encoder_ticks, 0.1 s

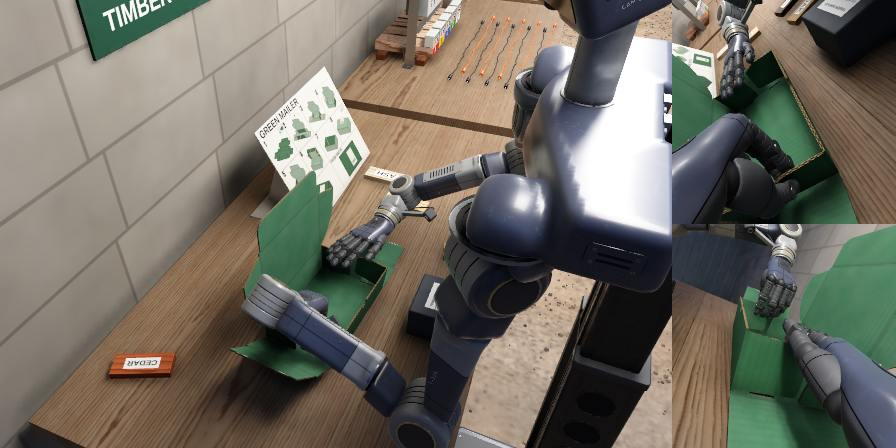R joints 79 43 -111 71 131 -61 -99, 387 -137 865, -2 60 -80, 34 76 56, 29, tips 56 104 74, 26 141 100, 4 154 102, -17 145 97, -40 123 85. L joints 36 16 -40 95 48 -101 -76, 390 116 912, 0 0 -100, 1 100 0, 0, tips 15 -36 124, 21 -49 125, 4 -51 124, -13 -49 123, -28 -49 109. Torso joints 686. Base. Camera 50 733 1767, 33 -70 -63, -91 -42 -1
2945,2543,789,2852,3537,1351,918,29,56,104,74,26,141,100,4,154,102,-17,145,97,-40,123,85,2461,2225,1597,3129,2595,902,1183,0,15,-36,124,21,-49,125,4,-51,124,-13,-49,123,-28,-49,109,686,0,0,2048

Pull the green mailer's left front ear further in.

2951,2523,790,2831,3541,1359,839,29,56,104,74,27,144,96,4,154,102,-18,145,97,-42,119,89,2450,2236,1596,3105,2598,922,1180,0,16,-51,119,20,-42,122,4,-48,124,-12,-44,121,-28,-50,109,685,0,0,2048
